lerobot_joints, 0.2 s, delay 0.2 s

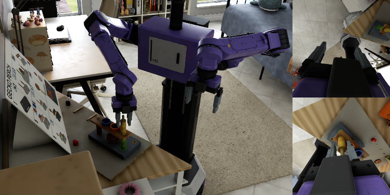R joints 121 6 56 83 -33 -81 40, 544 7 185, 3 -2 -100, 70 -71 3, 36. L joints 158 52 39 100 -15 -116 69, 491 310 367, -3 0 -100, -1 -100 0, 94. Torso joints 755. Base. Camera 1389 581 1006, -72 -40 -56, -51 86 3
{"right_j1.pos": 121.4, "right_j2.pos": 6.0, "right_j3.pos": 56.0, "right_j4.pos": 83.0, "right_j5.pos": -32.9, "right_j6.pos": -80.5, "right_j7.pos": 39.6, "right_grip.pos": 38, "left_j1.pos": 158.1, "left_j2.pos": 52.2, "left_j3.pos": 39.4, "left_j4.pos": 99.9, "left_j5.pos": -15.1, "left_j6.pos": -115.7, "left_j7.pos": 69.3, "left_grip.pos": 100, "t1.pos": 754.9, "forward.pos": 0.0, "left.pos": 0.0, "turn_left.pos": 0.0}

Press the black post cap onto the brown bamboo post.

{"right_j1.pos": 126.4, "right_j2.pos": 9.0, "right_j3.pos": 57.3, "right_j4.pos": 85.2, "right_j5.pos": -28.6, "right_j6.pos": -85.0, "right_j7.pos": 40.1, "right_grip.pos": 38, "left_j1.pos": 158.0, "left_j2.pos": 52.1, "left_j3.pos": 39.4, "left_j4.pos": 100.1, "left_j5.pos": -15.2, "left_j6.pos": -115.6, "left_j7.pos": 69.4, "left_grip.pos": 100, "t1.pos": 755.4, "forward.pos": 0.0, "left.pos": -0.1, "turn_left.pos": 0.0}
